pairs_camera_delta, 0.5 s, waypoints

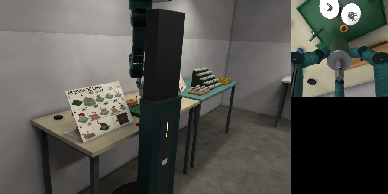R -28 -85 1736, -4 94 33, -99 -7 9, 43, tips 0 -30 151, 26 15 151, -26 15 152. Base. Camera 576, 4 -96 -27

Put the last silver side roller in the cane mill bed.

position x=+4 y=+7 z=-9 rotation rx=-0.1 ry=+2.9 rz=+0.8 grip=-15 thumb thumb_x=+0 thumb_y=+29 thumb_z=-14 index index_x=-34 index_y=-21 index_z=-22 middle middle_x=+34 middle_y=-22 middle_z=-23 | base forward=+0 left=+0 turn_left=+0.0
